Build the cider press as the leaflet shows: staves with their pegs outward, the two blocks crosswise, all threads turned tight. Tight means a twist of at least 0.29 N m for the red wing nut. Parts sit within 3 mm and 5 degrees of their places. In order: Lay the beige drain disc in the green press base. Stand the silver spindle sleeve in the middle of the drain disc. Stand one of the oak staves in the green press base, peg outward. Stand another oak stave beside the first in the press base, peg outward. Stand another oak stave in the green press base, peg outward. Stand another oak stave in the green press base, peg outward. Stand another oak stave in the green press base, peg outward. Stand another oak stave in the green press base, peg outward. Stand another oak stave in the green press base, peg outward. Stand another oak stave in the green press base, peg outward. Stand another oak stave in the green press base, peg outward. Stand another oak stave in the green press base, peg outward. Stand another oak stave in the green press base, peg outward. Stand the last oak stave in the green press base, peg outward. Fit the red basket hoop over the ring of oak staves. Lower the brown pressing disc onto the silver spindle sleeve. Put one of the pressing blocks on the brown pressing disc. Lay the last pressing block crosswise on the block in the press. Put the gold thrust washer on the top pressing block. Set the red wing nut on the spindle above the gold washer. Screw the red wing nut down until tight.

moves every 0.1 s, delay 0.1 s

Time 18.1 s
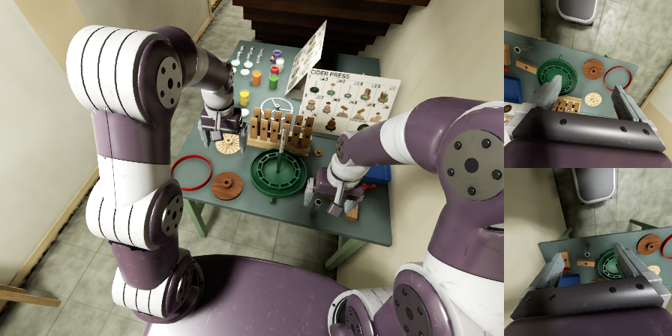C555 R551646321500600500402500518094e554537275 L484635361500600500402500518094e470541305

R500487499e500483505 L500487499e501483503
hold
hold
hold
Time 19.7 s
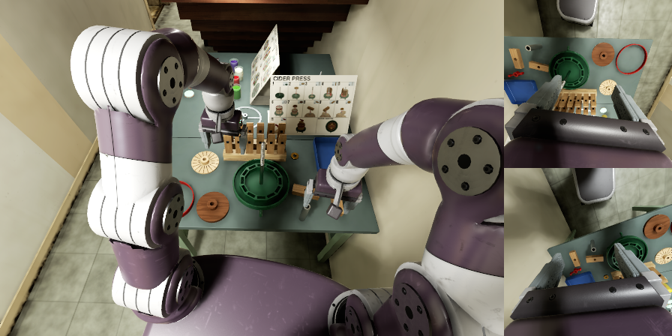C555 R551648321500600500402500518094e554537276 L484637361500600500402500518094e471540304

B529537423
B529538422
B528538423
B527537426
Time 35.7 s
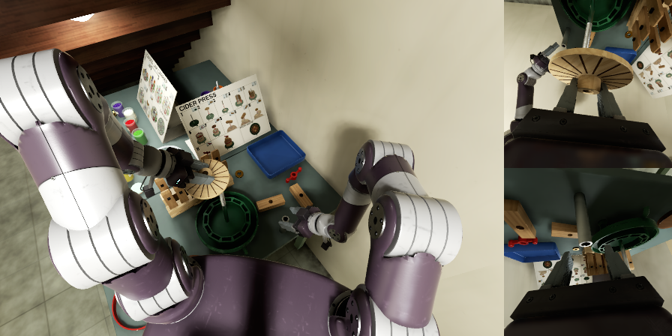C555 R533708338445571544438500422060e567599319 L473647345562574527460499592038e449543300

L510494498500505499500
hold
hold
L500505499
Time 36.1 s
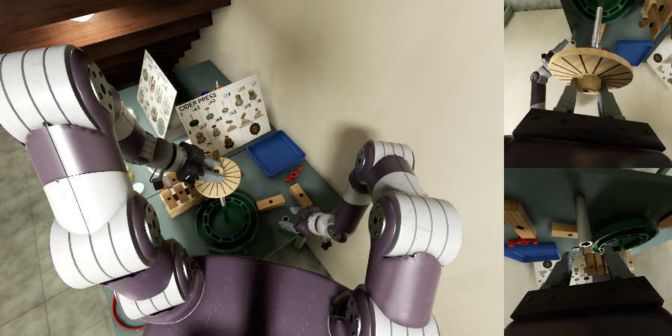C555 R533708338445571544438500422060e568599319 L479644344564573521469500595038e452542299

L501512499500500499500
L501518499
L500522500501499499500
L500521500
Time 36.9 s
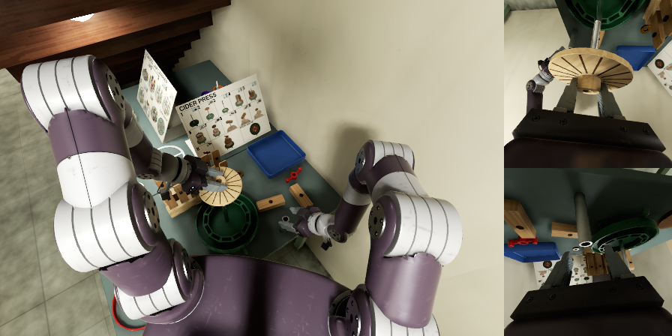C555 R533708338445571544438500422060e568599319 L480658345566572522469500595038e448552311

L500538499
L500544499
L500547499
L500548498
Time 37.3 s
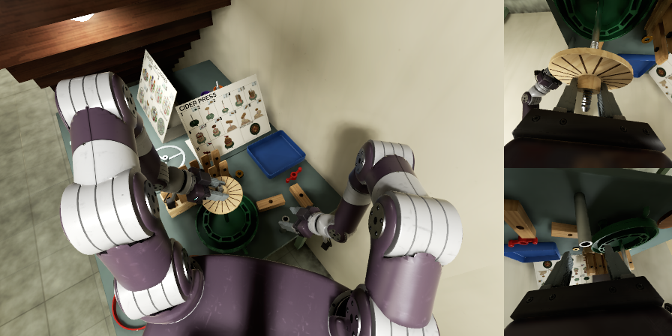C555 R533708338445571544438500422060e568599319 L480675345566572521469500595038e445565321

L500548498
L500548499
L500548499
L500549498
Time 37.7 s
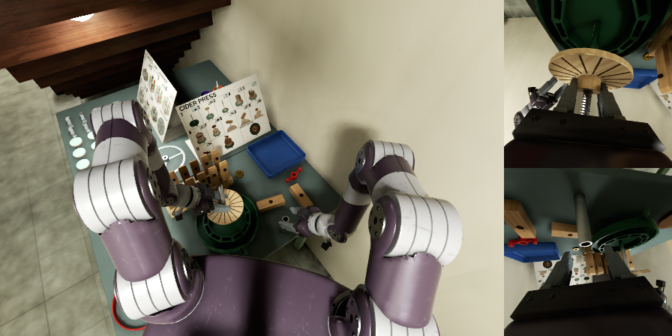C555 R533708338445571544438500422060e568599319 L480697345566572521469501595038e441586330

L500548498
L500545498
L500539499
L501527499
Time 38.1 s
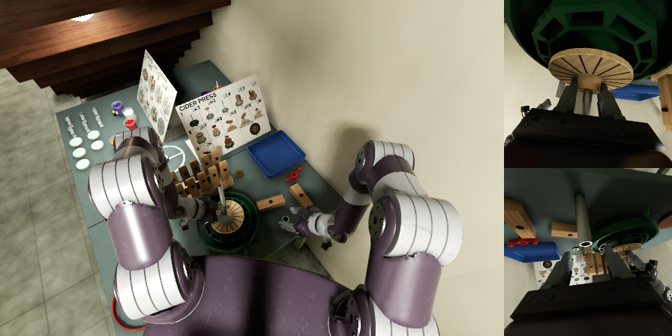C555 R533708338445571544438500422060e568599319 L480718345566572521469500595038e440608333

L501515499
hold
L501500499
hold
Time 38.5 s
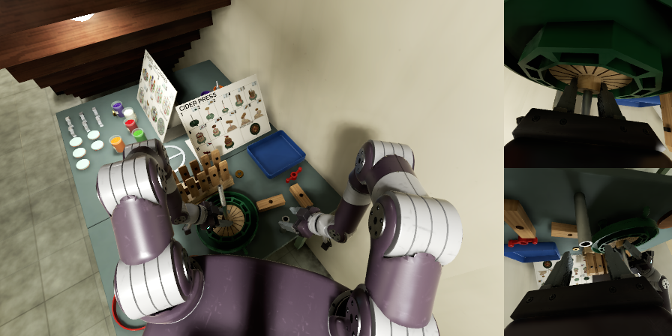C555 R533708338445571544438500422060e568599319 L480726345566572522469500595038e441616333

hold
L500500499500500499532
hold
L501499499
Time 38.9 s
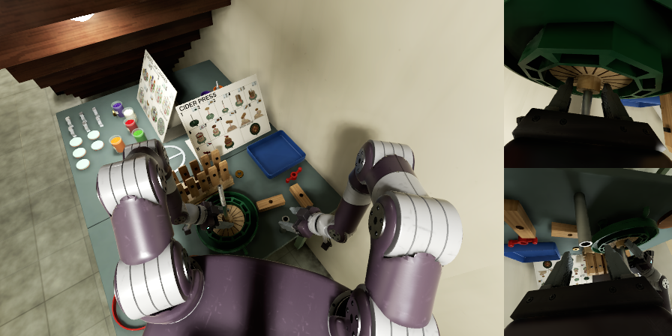C555 R533708338445571544438500422060e568599319 L480727345566572522469500595067e440616333

hold
R500501499 L498497498
R500505499 L495493497
R500511500 L490487496
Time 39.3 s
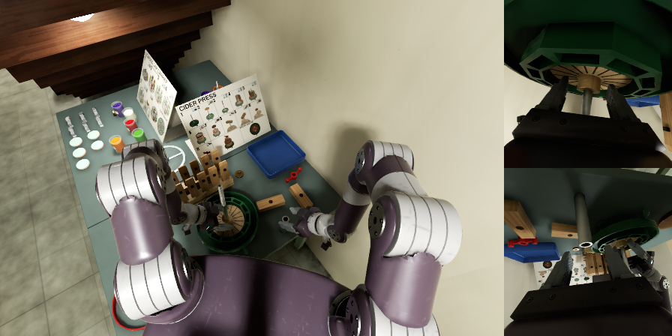C555 R533709338445571544438500422060e568599319 L479726344566572522469500595070e440616333

R500518500 L483480494500500501500
R501521500 L479475495500501503500
R501521499 L478473499500503507500
R501520499 L479474506500505514500
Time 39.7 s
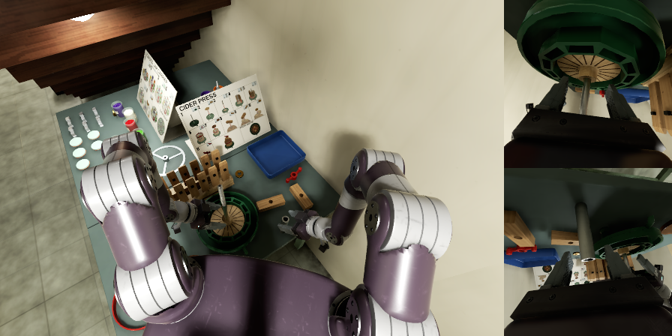C555 R533717339444571544438500422060e568607320 L471717343563574521469499595070e434607331

R501519499 L482476514501506522500
R502515499 L485477522504504527464
R502510499 L486477526507501529500
R501505499 L489481521507500523500
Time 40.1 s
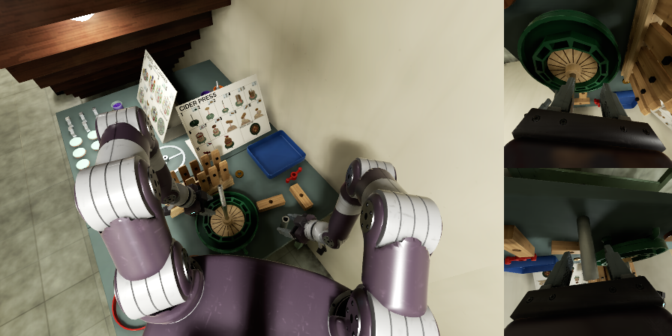C555 R533725339445571544438500422060e568615320 L463706350537590522477486596036e442588329

L496490509503500511500e516489494
L499497502
hold
R500500500500500500460 L499499501501500501500
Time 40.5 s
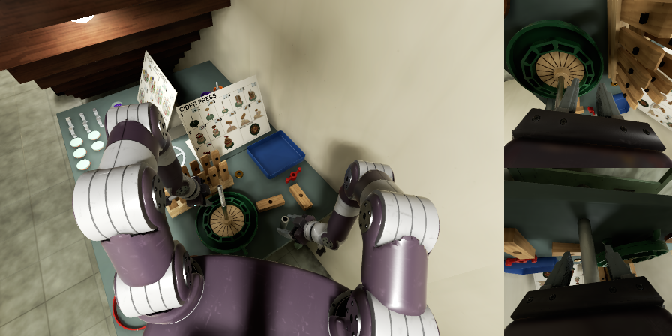C555 R533727339445571544438500422060e568617320 L461704355523594526479479595034e450582326

R500499499500500500460 L494490511506497509500
R501499498500500500461 L489481522511494517500e522490477
R501499498 L488481527509490515500e518491493
L488487529504487509500e511496503
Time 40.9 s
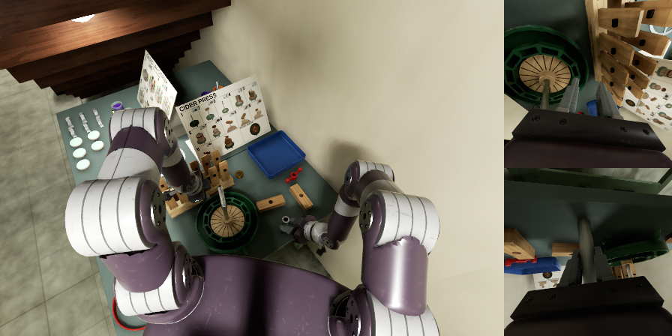C555 R533727339445571544438500422026e568617320 L458698361507593536477466591034e455579320

L488495532495485503500
R499499500 L489501531485484497500
R499494499 L490502528479485495500
R499488499 L490502523478486496500
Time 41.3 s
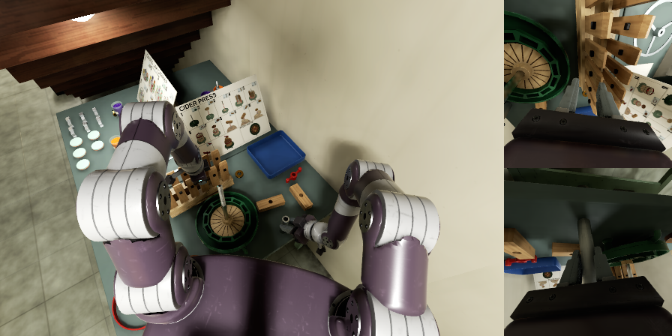C555 R533726339445571544438500422026e568617320 L454697375499597524458478588034e457580325

R495476499501498500500 L493501516483489498500
R489464500501496500500 L496500509489493499500
R480453500501493500500 L498499503
R472447501501491500500 L499499499499499500500
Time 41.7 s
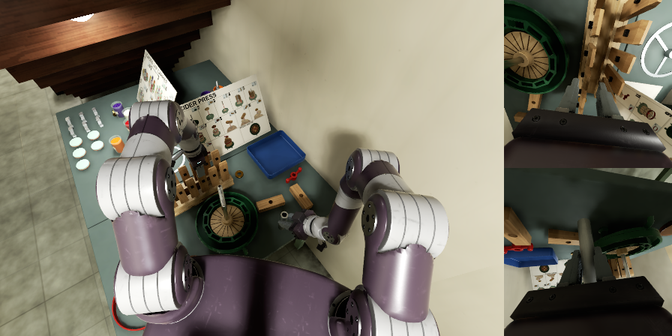C556 R530714338444571542441501419026e565607319 L451697381500600500445500584034e455588334

R467444502501490500500
R466443503501489501500
R466443503500489501500
R466443503500489501500
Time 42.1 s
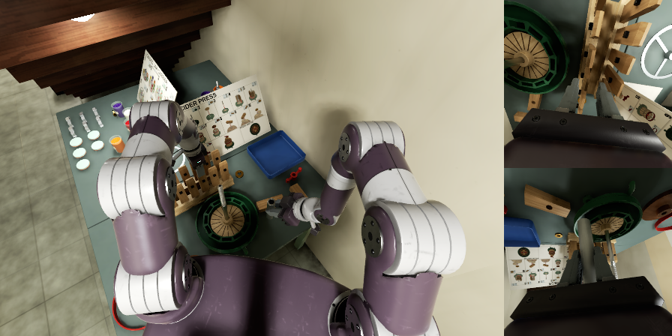C555 R516690340439571534453503412026e554582316 L451698381500600500445500583034e455588335

R466442502500489501500
R466442502500490502500
R466442502499491502500
R466443502499491501500
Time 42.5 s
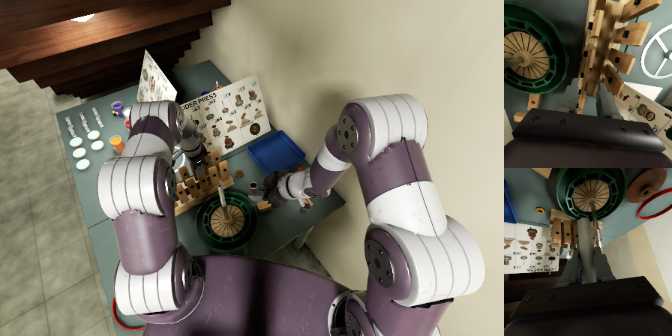C555 R501665341434571525466502406026e545561305 L451698381500600500445500583034e455588335

R468446503499491501500
R471450503499492501500
R479461502499495501500
R487475500500497501500
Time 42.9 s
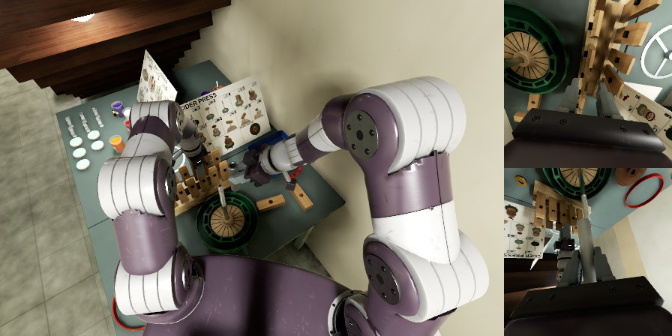C555 R487642342432571516478500403026e542547294 L451698382500600500445500583034e455588335

R494487499
hold
hold
R501499499
hold
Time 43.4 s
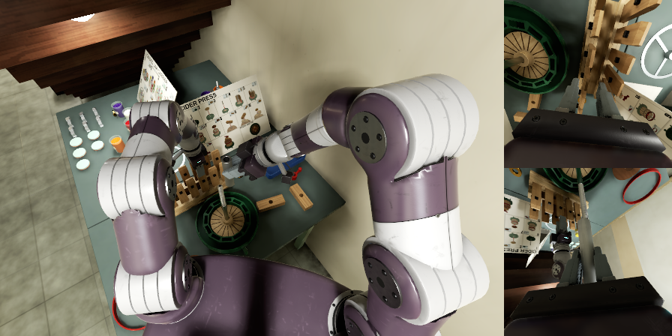C555 R485638342431571515479500402026e541545291 L451698381500600500445500583034e455588335

R500498499502501499500
R501499499505503498500
R501499498506508498500
R501498497506512498500
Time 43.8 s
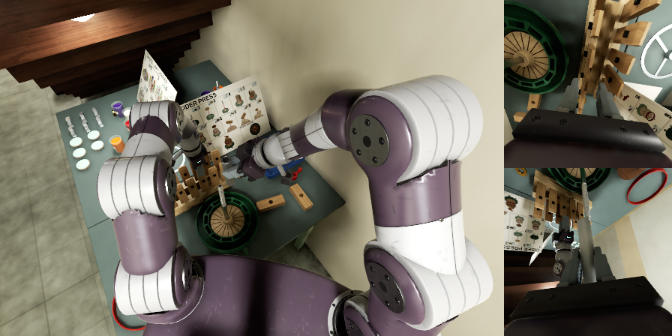C555 R485638342433571521476505403026e541544290 L451698381500600500445500583034e455588335

R501499495502512499500
R501499494496511502500
R501499495495509504500
R500499497496506503500
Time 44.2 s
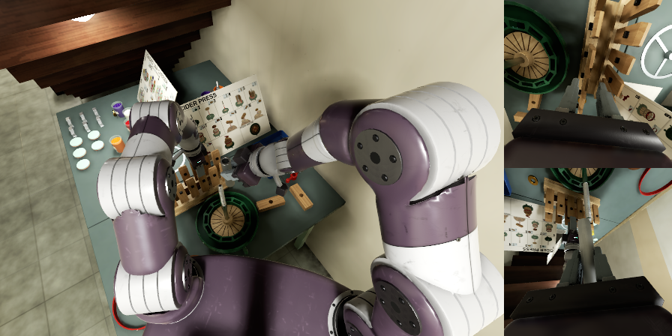C555 R485638341437571532459504409026e540542285 L451697382500600500445500583034e455588336

R500499498497503501500
hold
hold
hold
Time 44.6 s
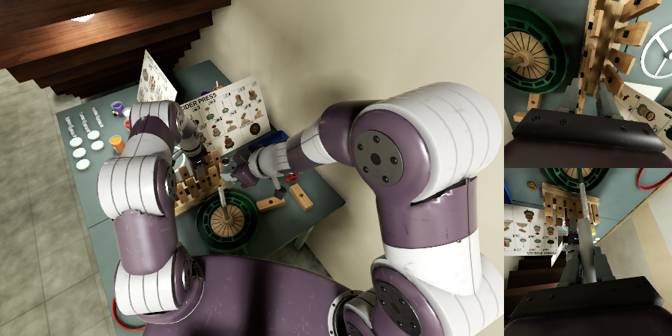C555 R484638341437571532455500411026e540542284 L451698382500600500445500583034e455588335

hold
hold
R501498498
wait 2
R494500500
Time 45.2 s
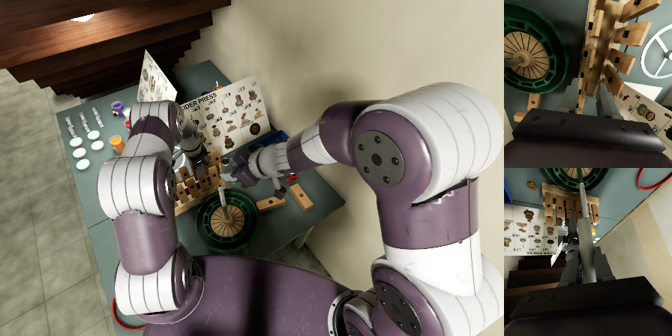C555 R484638341437571532455501411026e540542284 L451698382500600500445500583034e455588335

R487502503501500501500
R483506505
R483509504
R490512502
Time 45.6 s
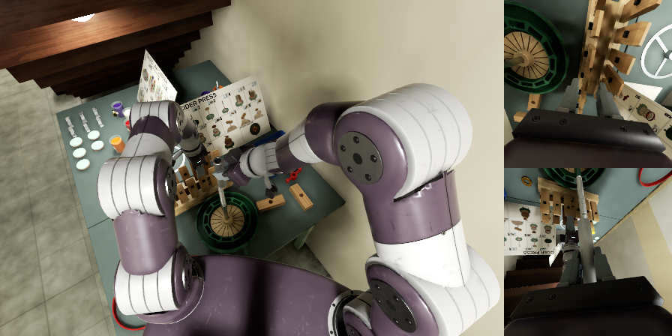C555 R478640343437571532455501411026e537544286 L451698382500600500445500583034e455588335

R498513500
R502517499
R503523498
R501533498
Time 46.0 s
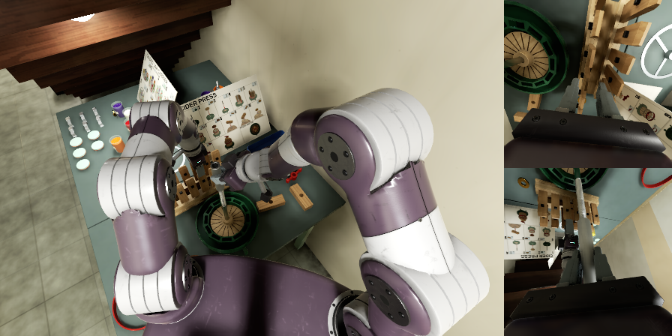C555 R476648343437570532455501411026e533548291 L451697382500600500445500583034e455588335

R501542498
R501546499
R502549498
R501549498
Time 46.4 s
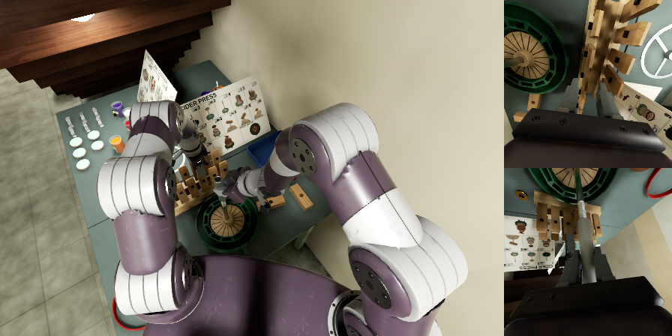C555 R476667343436570532455500410026e528561299 L451698382500600500445500583034e455588335

R501550499
R501550499
R501549498
R501545498
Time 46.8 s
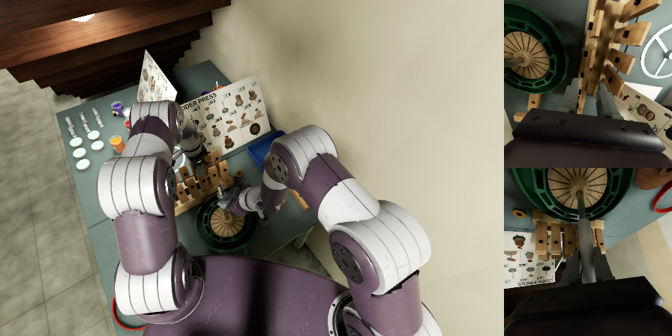C555 R476690343436570532455500410025e523580308 L451697382500600500445500583034e455588335

R501540498
R501528498
R501516498
R501506498
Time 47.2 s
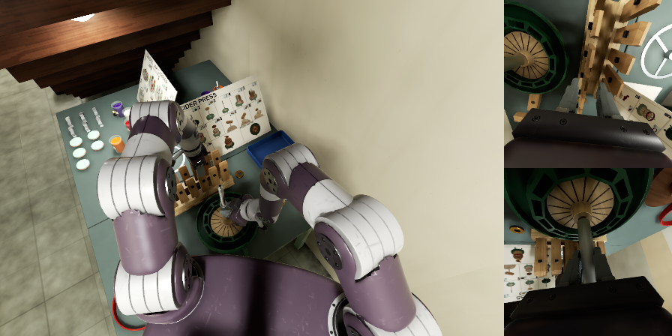C555 R476705343437570532455501411025e521596312 L451698381500600500445500583034e455588335

hold
R501499499
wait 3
R501499499500500500535
hold
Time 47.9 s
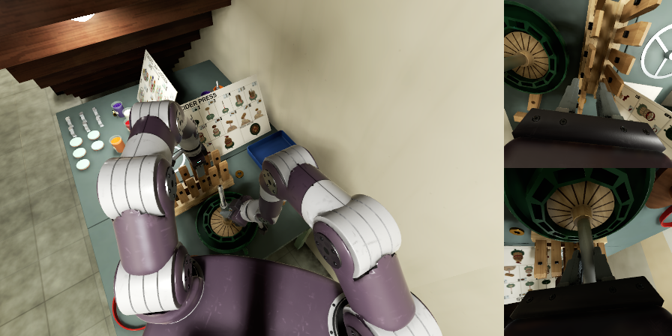C555 R477706343437570532455501411025e521598313 L451698381500600500445500583034e455588335

hold
hold
R502497498 L501501499
R505494496 L502505498
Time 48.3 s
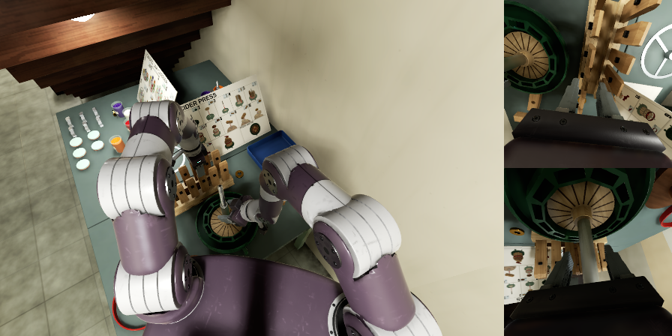C555 R477706343437570532455500411060e521598313 L451698381500600500445500583034e455588335

R511488493 L503511498
R518481490 L504517498
R526478489502501498500 L503518498
R534478488504502495500 L502513499
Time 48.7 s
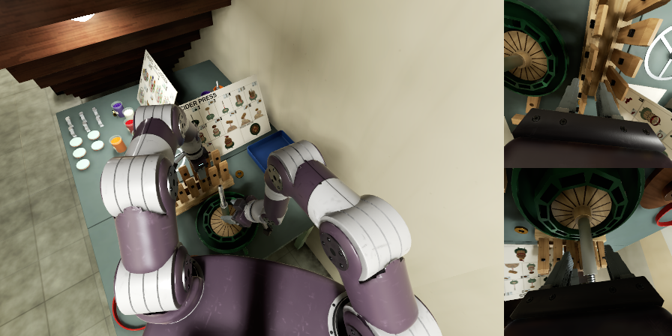C555 R481701340437570532455501411060e524592312 L452703381500600500445500583034e456592336

R544483488507504491500 L501506499501500500466
R554490488511506486500
R562495489513507481500
R566498490512508478500 L500499499
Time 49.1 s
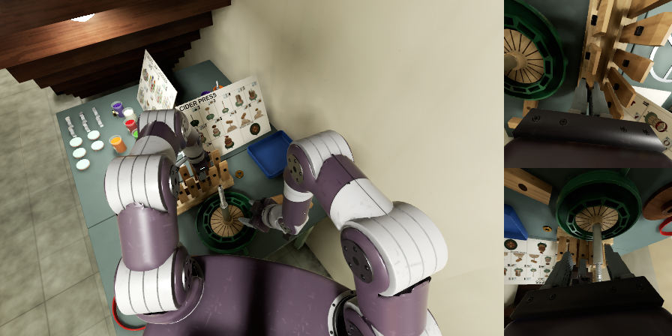C555 R500694336448574543451516414060e532582308 L452707381500600500445500583011e456595337

R568499490510509479500
R568499489508509481500
R567498488503510483500 L501496499
R567499487496512486500 L501492499500500501500
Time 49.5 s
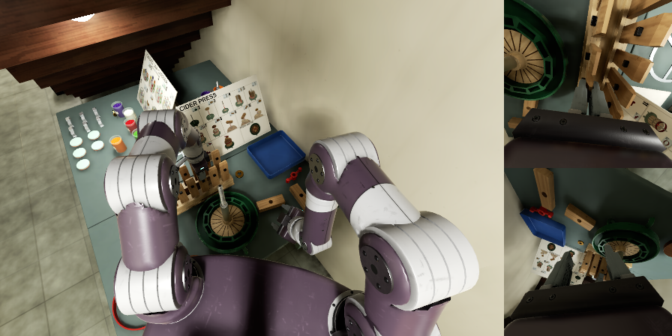C555 R529693332477577560451544425060e541581306 L452707381500600500445500583011e456596338

R567500484490513489500 L501483499
R566500483485514491500 L501473499
R565500482481514493500 L503466495500496500500
R564500481479514496500 L506463490500490500500
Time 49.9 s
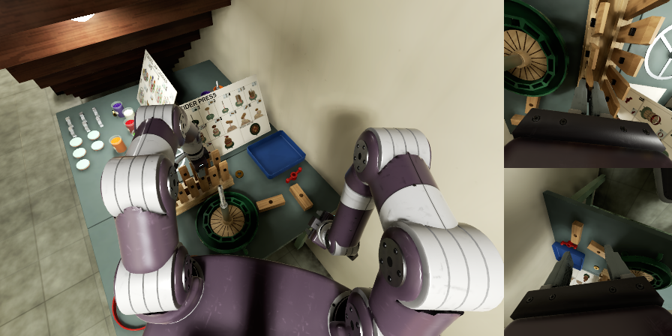C555 R558693326500586551445543428060e559575306 L452700381500600501445499583011e456590336

R563500481479513499500 L510465483499481500500
R562499481480512502500 L516469475499471499500
R553498484483510504500 L517475473499470499500
R536499489488506503500 L513483478499476500500
